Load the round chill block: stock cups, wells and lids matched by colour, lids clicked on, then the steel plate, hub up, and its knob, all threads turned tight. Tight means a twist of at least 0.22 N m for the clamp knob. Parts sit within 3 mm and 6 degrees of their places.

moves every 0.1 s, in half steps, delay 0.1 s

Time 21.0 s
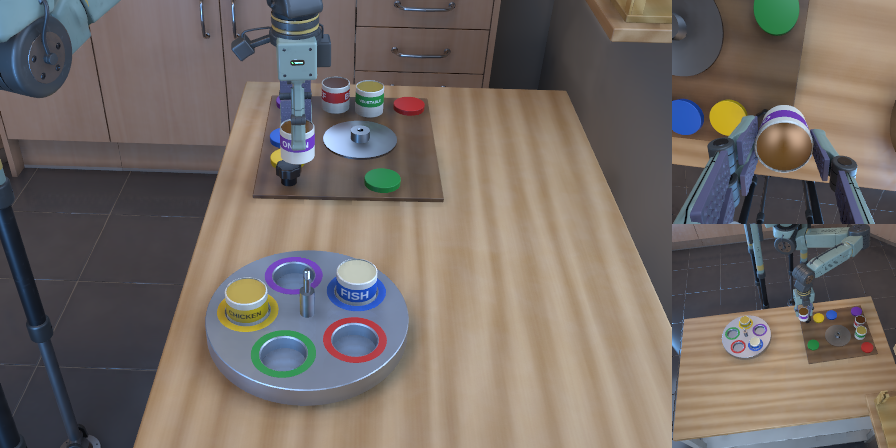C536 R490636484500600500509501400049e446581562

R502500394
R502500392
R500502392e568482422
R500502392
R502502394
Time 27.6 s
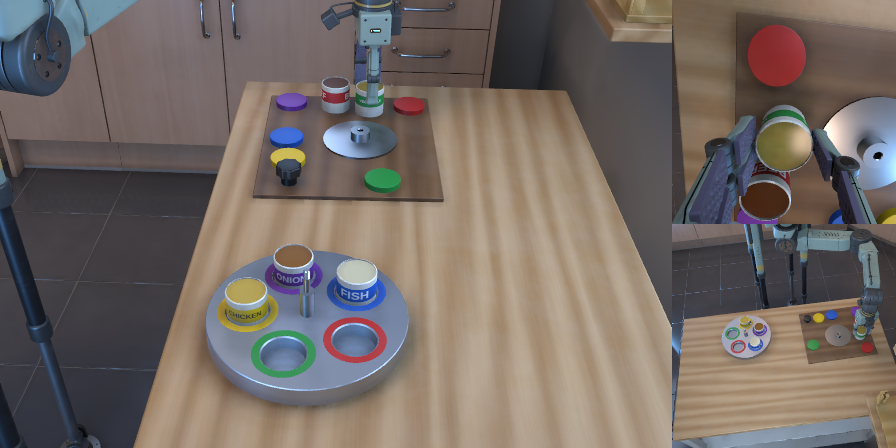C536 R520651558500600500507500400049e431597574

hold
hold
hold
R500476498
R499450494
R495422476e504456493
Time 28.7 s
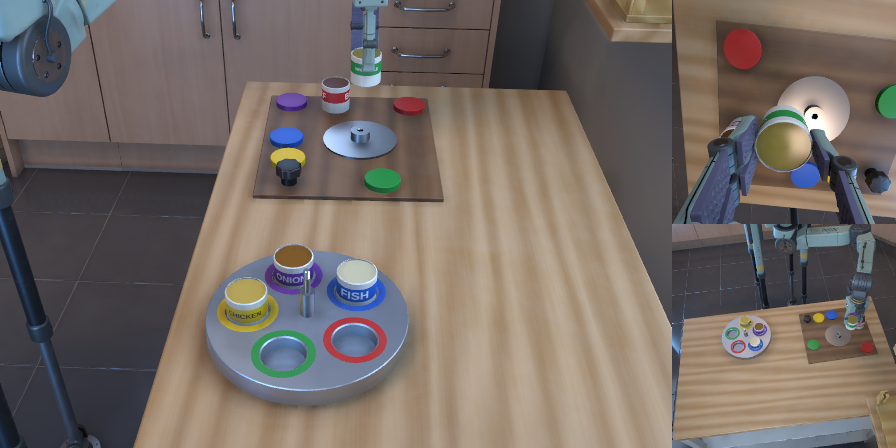C536 R516627538501600501507501400049e433584571

R478482391e526484483
R479488387e531484480
R479494387e534482476
R477494387e539482471
R478494389e542482468
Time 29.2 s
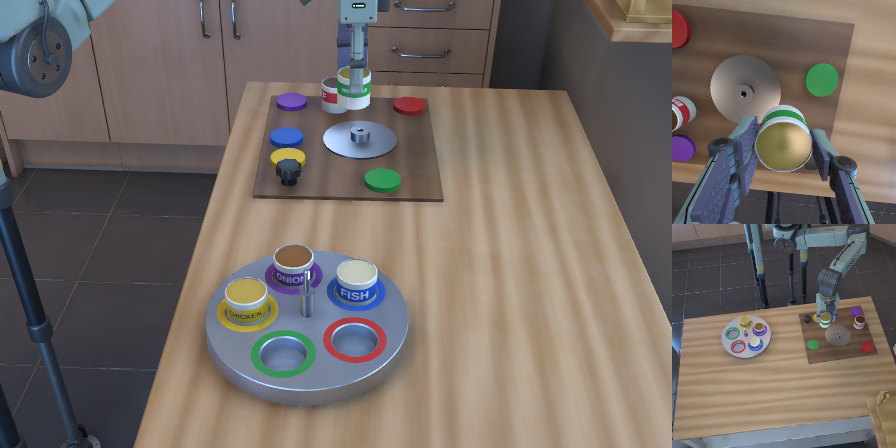C536 R510624508501600501507501400049e441579565

R478494389e544482464
R477494387e548480457
R477494387e551480452
R477494387e552480446
R478494389e551480441
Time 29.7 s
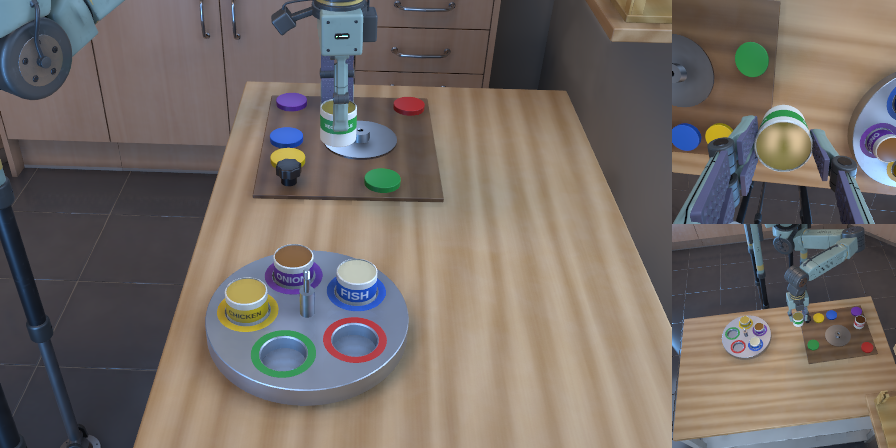C536 R504622478501600501507501400049e454573553

R478494389e551480435
R479494387e558498430
R478494389e563514425
R478496391e556506420
R477494389e545490413
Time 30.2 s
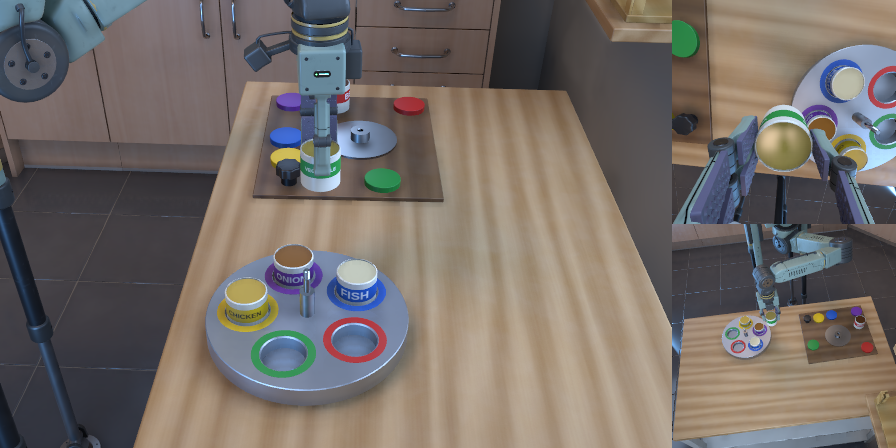C536 R498621448500600501507501400049e469572533

R477492389e536482409
R477494387e534492405
R478494389e539516402
R479496395e532518405
R480500400
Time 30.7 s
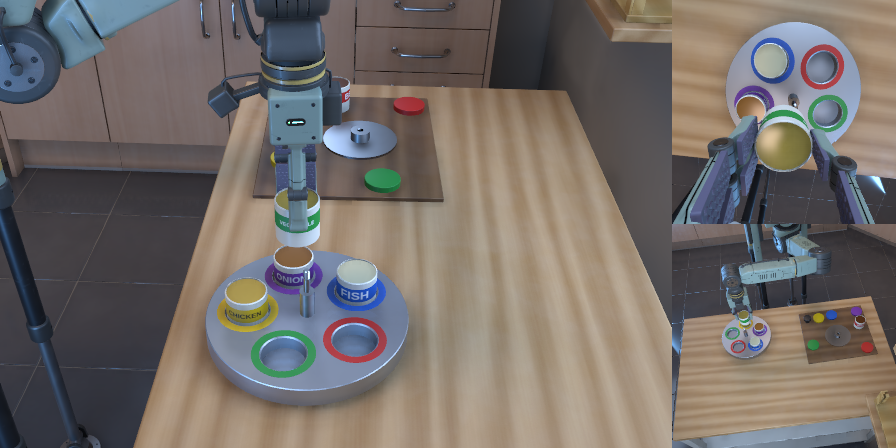C536 R492619419500600501507501400049e479572507

R484526419
R489558438
R495586464
R497596483e514542491
R497580493e510532500
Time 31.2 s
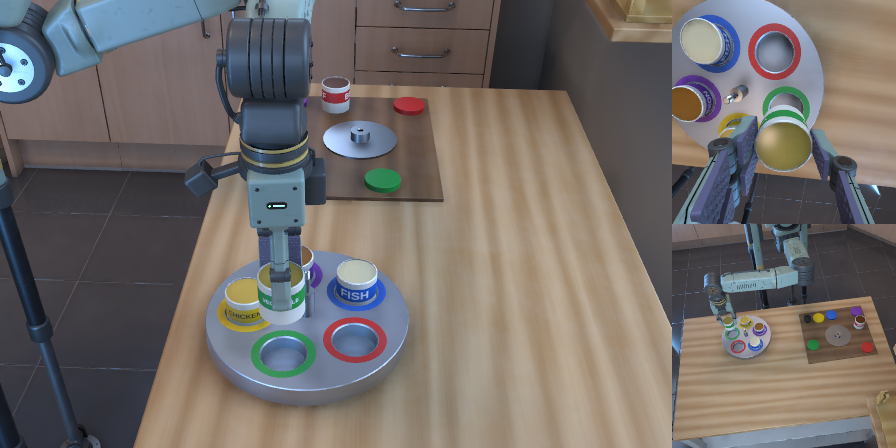C536 R489635404501600501507500400049e483580494

R500556500e507526504
R500526502e503512503
hold
hold
hold
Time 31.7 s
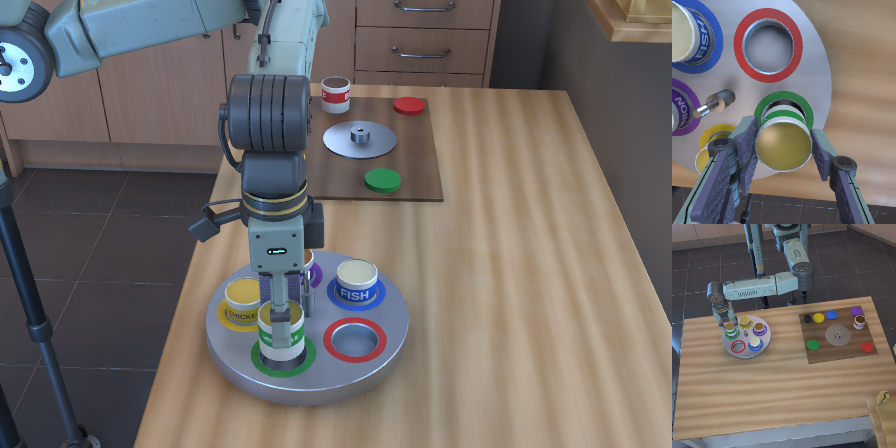C536 R489643404501600500507500400049e484583494

R502508500
R502518500
R502524500500500502500
R500524500
R500522500
R500520500
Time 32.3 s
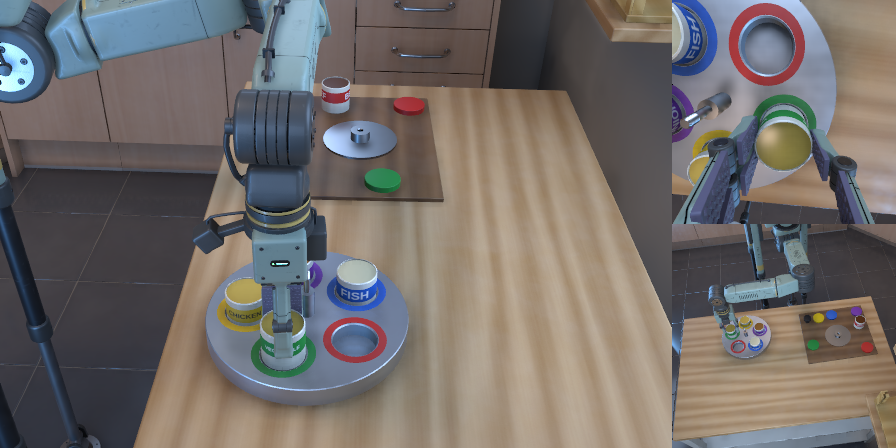C536 R489648404500600500507500400049e485586494

R500514500
R500508500500500500510
hold
hold
hold
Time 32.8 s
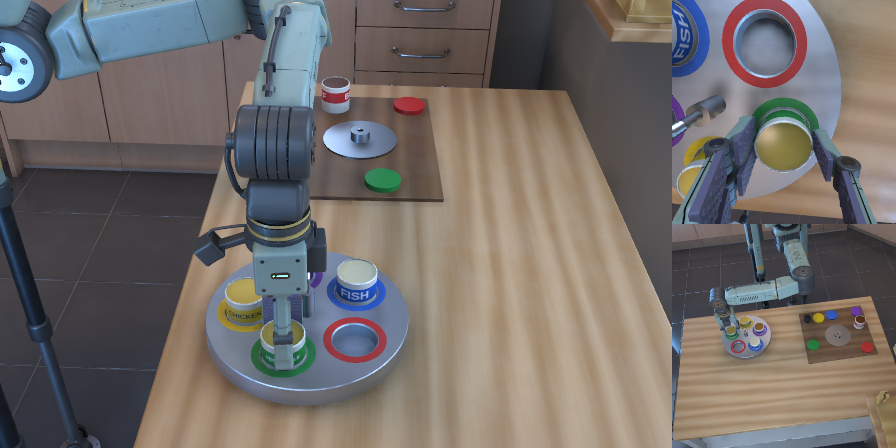C536 R490651404500600500507500400059e485587494

hold
hold
R500478500
R500452502500500500504e493472503
R499424506e489456504
R501408515e487456512
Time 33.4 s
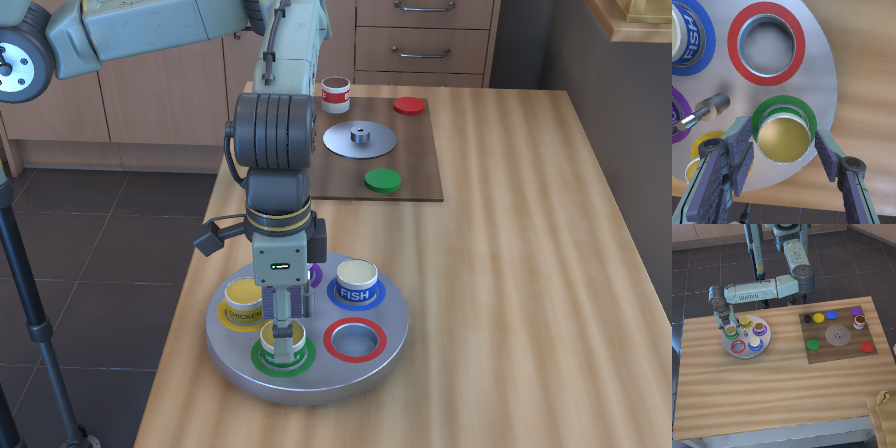C536 R489644404500600500507500400062e484582495

R505406536e484454529
R506420559
R509448584
R510478598
R510498606e477506597
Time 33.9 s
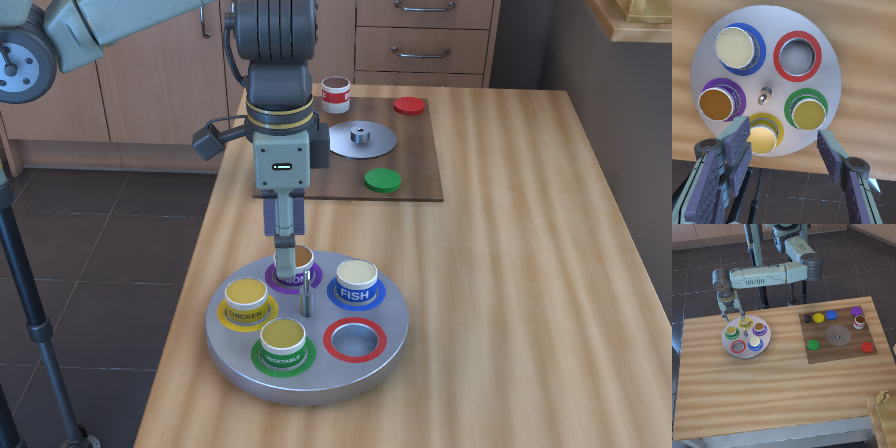C536 R491625419500600499507499400063e479575511

R512506609e471508598
R512510609e465512597
R510510606e462516592
R510508608502500500500e457518589
R510506608e451518586
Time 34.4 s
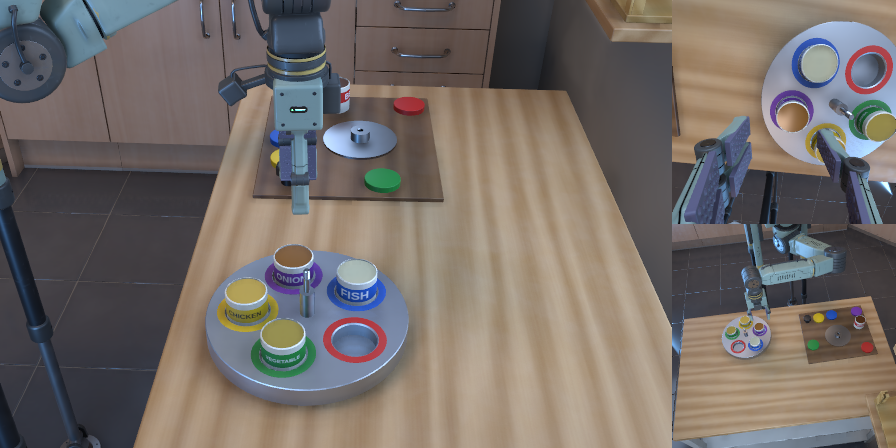C536 R494626448500600499507499400063e470579537

R510508606e449520579
R513508605e445522576
R513508605e442524572
R510508606e437516564
R510508606e426490558
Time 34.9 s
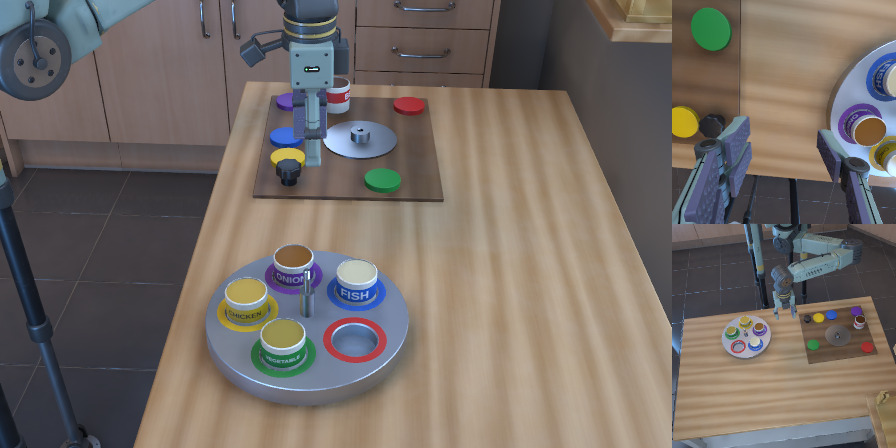C536 R496628476500600499507499400063e454585557

R510508608e423488553
R510508606e433506547
R512508609e438522544
R510508606e444520535
R510508608e437498530
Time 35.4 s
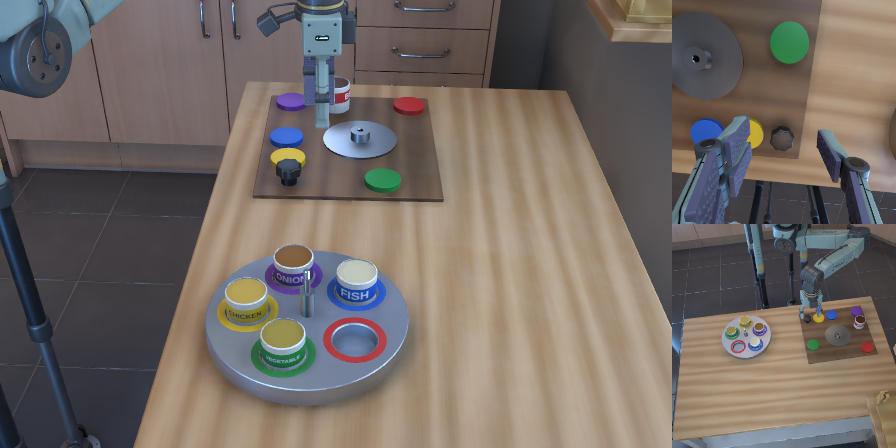C536 R499630505500600500507500400063e436587570

R512508607e436482523
R512508607e445490519
R511506604e457510518
R510508606e462516516
R510510606e467514513
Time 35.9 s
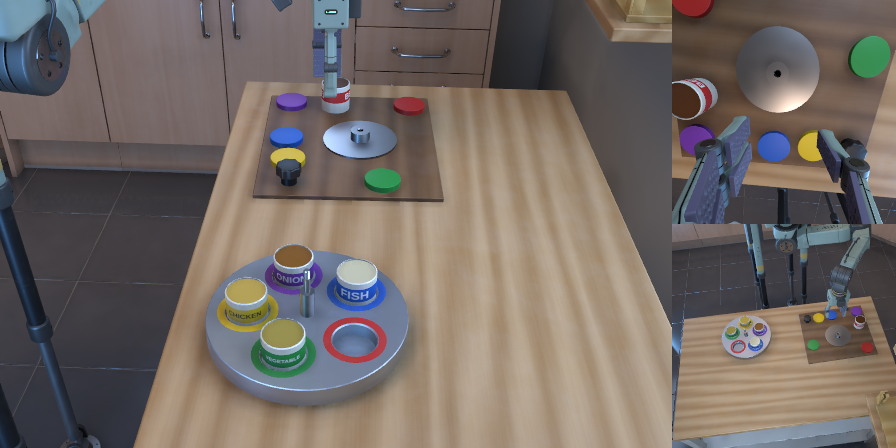C536 R502632534500600499507499400063e422587575

R511512604e471512510
R510518598e480516508
R508526586e484516507
R505534554
R503536523
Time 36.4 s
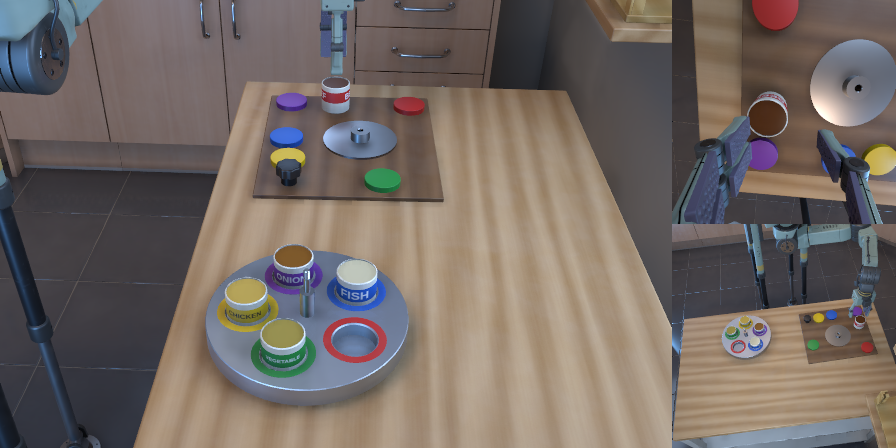C536 R504637560500600499507499400063e417591578

R501522504
hold
R500500498
hold
hold
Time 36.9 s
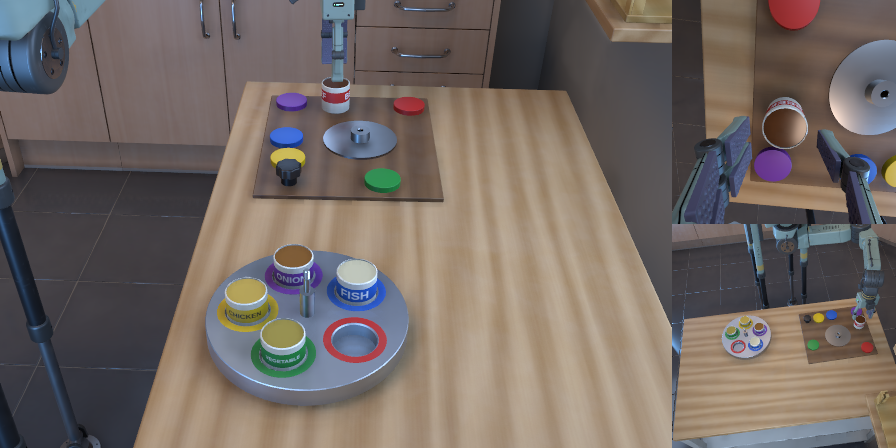C536 R505641561500600500507500400063e417593578

hold
R500516500
R500534500
R500540500
R500536500
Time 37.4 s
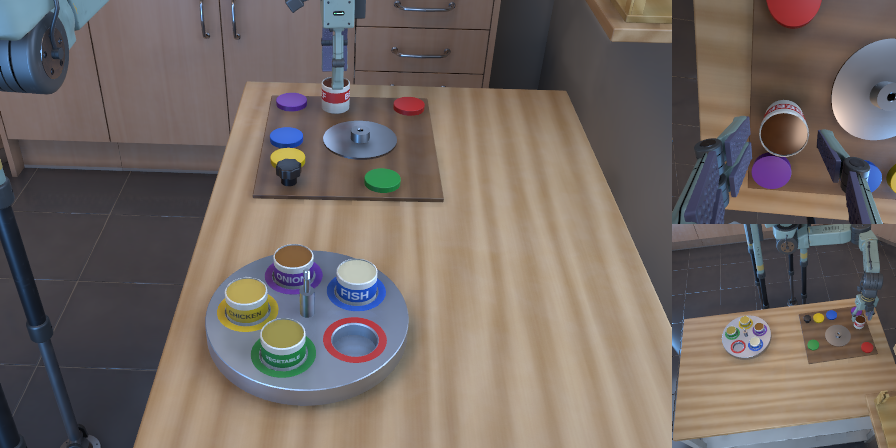C536 R505647561500600500507500400063e417596578

R498524500
R500516500500500500482
R500506500500502500500
R500502500500506500500
hold
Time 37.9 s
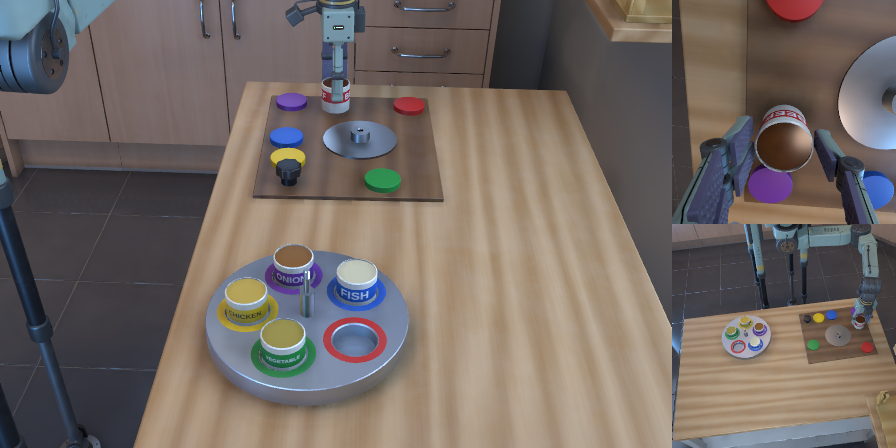C536 R505651561500600500505500400049e416598579

hold
hold
hold
R499482494e500482498
R500466482
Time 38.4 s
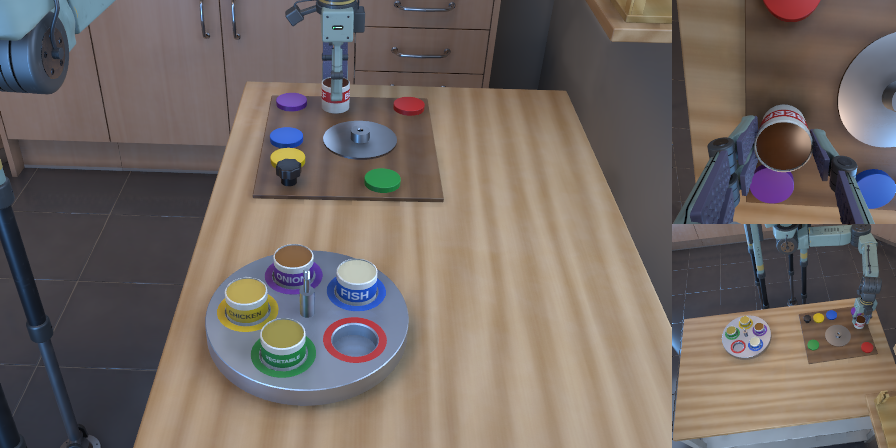C536 R505648560500600500504500400049e416597578

R502460451
R503466419
R505476399e533480489
R503484390e540482486
R503490390e546488483
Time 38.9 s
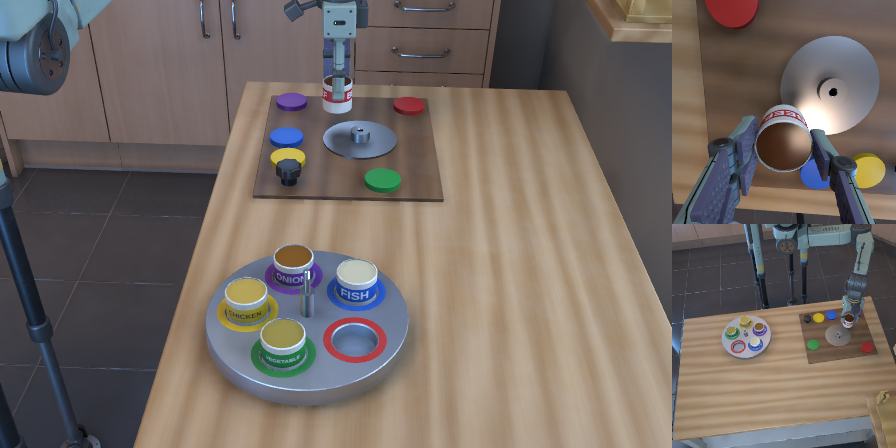C536 R505642540500600501504501400049e423592576

R505490391e551490480
R505490391e554486477
R504490393e555482473
R503490388e562484466
R503490390e563486462
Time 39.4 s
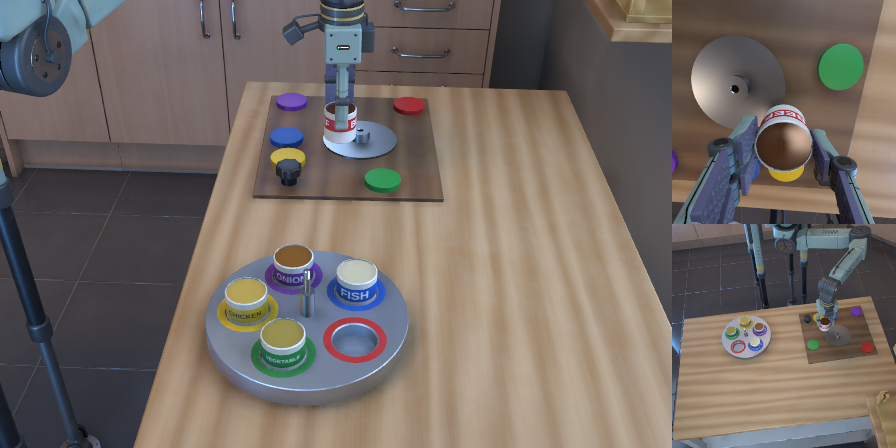C536 R506639510500600501504501400049e439588569

R502490392e564484456
R503490390e566482451
R504490393
R505490391
R505490389e565486434
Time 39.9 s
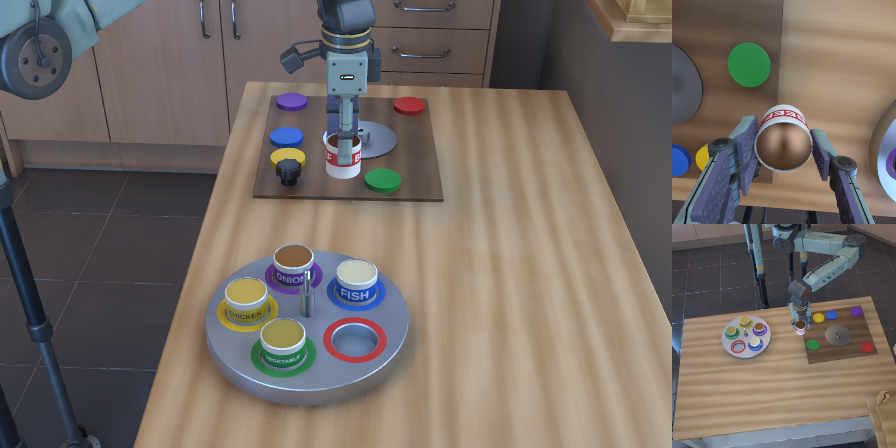C536 R507637481500600501504501400049e456584555

R503490388e560482429
R504490393e557484424
R503490390e556490418
R504490393e550490417
R503490390e545490413
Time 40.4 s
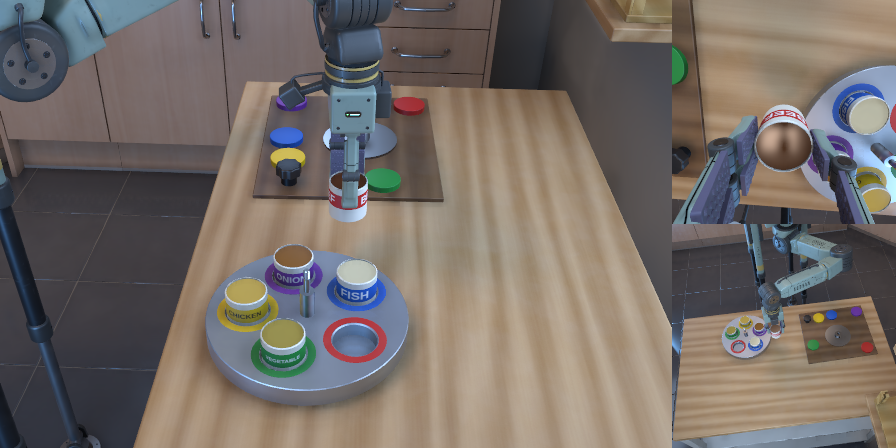C536 R508634451500600501504501400049e472580533

R503490388e540490408
R503494390e537496404
R505500391e530500404
R505506391e527504403
R503522400e521512410
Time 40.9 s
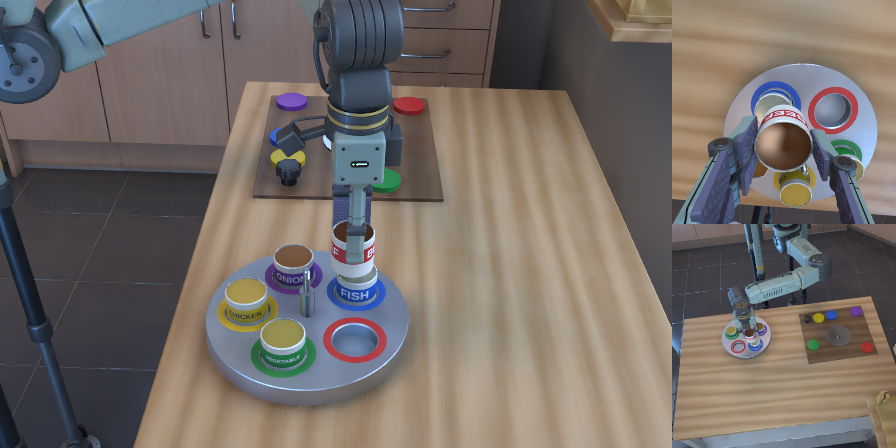C536 R509634422499600501504501400049e482579507

R502536415e516520424
R503544447e511526455
R503542478e508522483
R500526498e504512501
Re501504504
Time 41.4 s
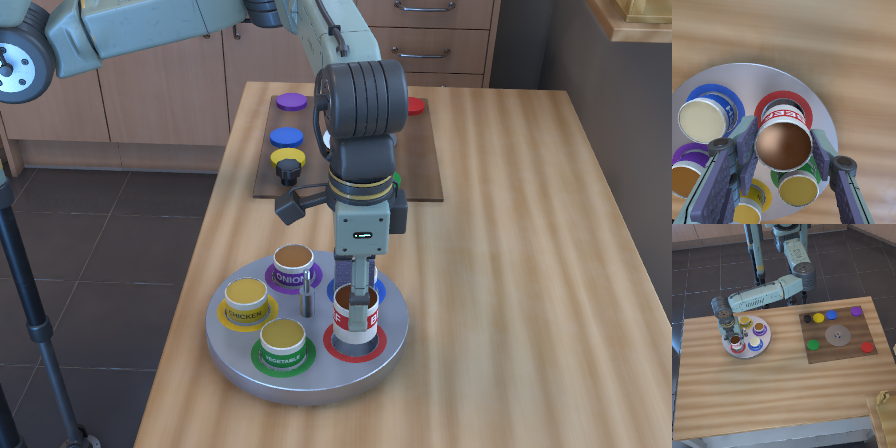C536 R510643409500600500504500400049e484584496

hold
hold
R502508500
R502518500
R500524500
R500524500
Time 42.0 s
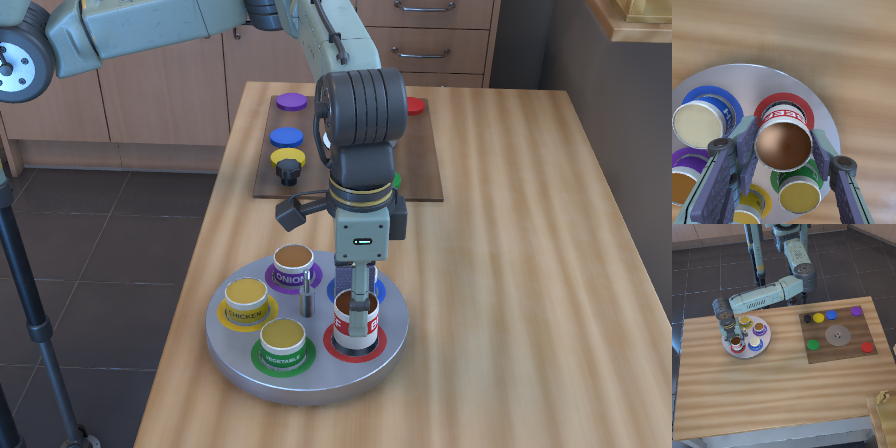C536 R510646409500600500504500400049e485586496

R500522500
R500520500
R500514500
R500506500500500500510
R500502500
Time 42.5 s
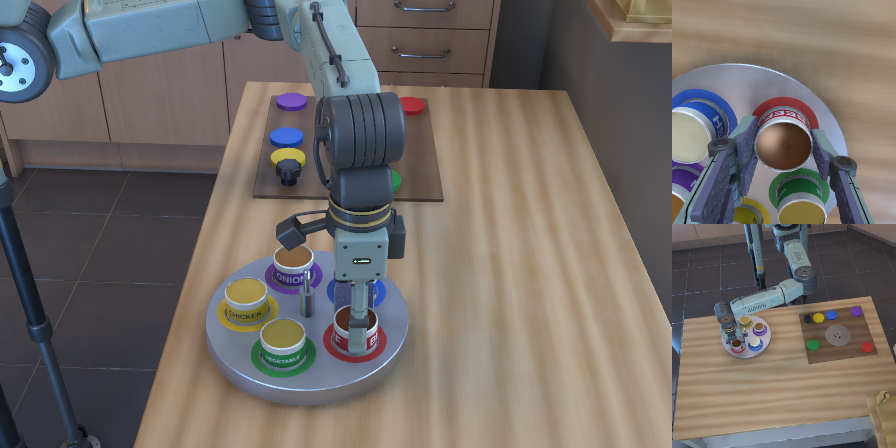C536 R510651409500600500504500400049e485588496

hold
hold
hold
hold
R500480500e496482501
R499456504500500500508
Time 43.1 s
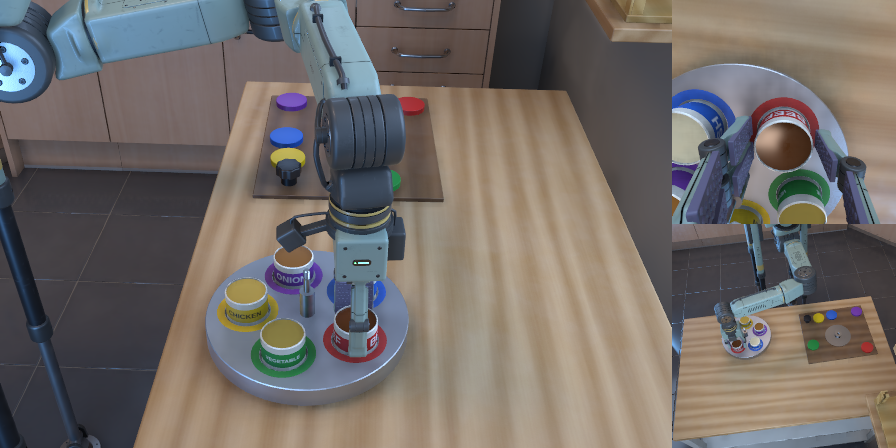C536 R510651409500600500504500400059e485587496

R503432517
R505422534
R509436563e485468554
R512460586e480476575
R515482601e479492588
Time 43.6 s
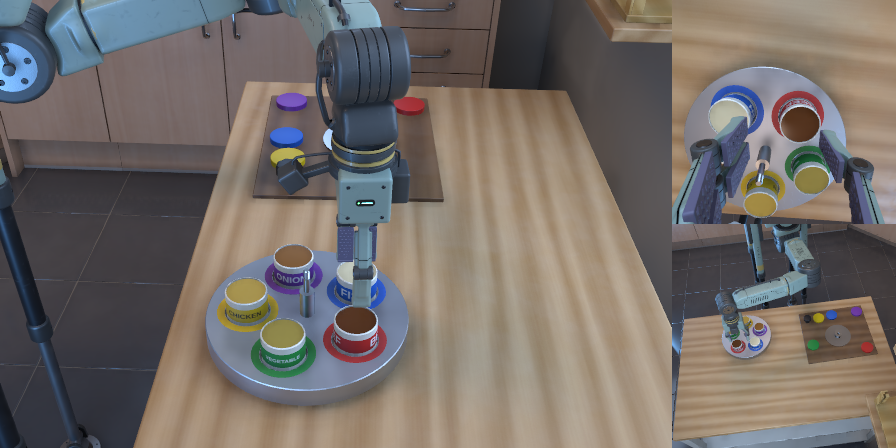C536 R511634419500600500504500400067e482579507

R515498603e477500587
R515510603e474504584
R515516601e470510582
R515518603e469514579
R515518601e466514575
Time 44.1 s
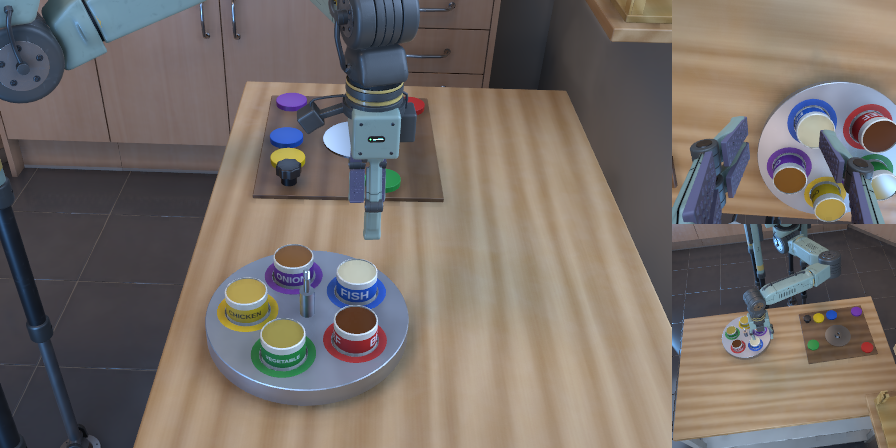C536 R515635447500600500504500400067e474581530

R515520601e462514572
R515520603e461516567
R515520601e460516563
R515520601e457516560
R513522601e458516554
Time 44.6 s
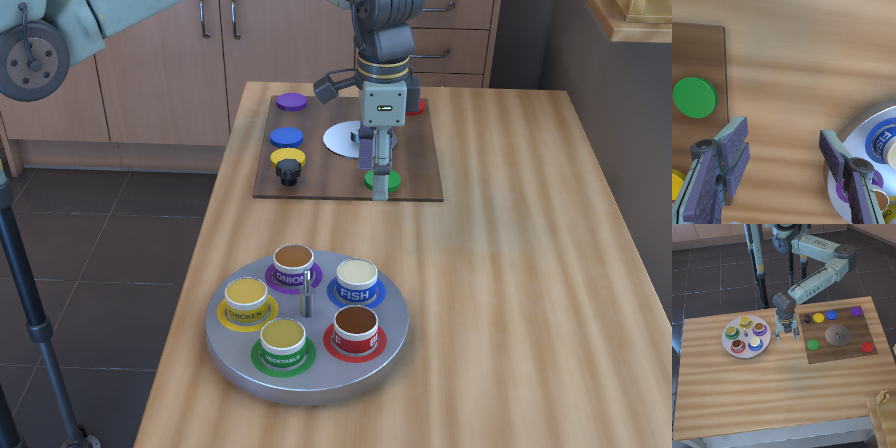C536 R519640474500600500504500400067e464585548

R513524601e456518552
R514524591e463516541
R511524574e471514531
R509526547
R504526521
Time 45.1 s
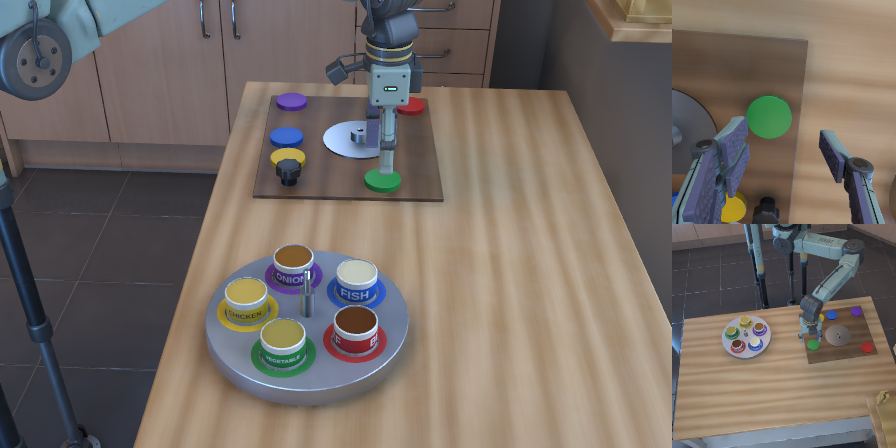C536 R522647497500600500504500400067e455590558

hold
R500506502
R500500500
hold
R500502498
R500514500
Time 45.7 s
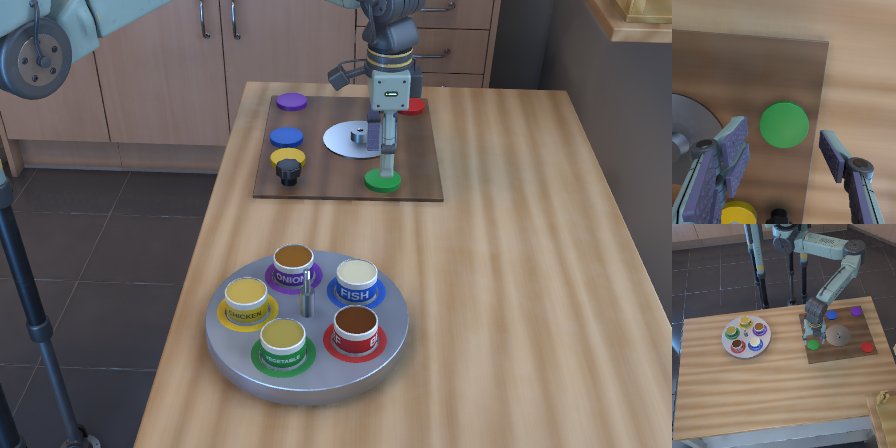C536 R523650499500600500504500400067e455591559

R500528500
R500536500
R500532500
R500524500
R500514500500500500476
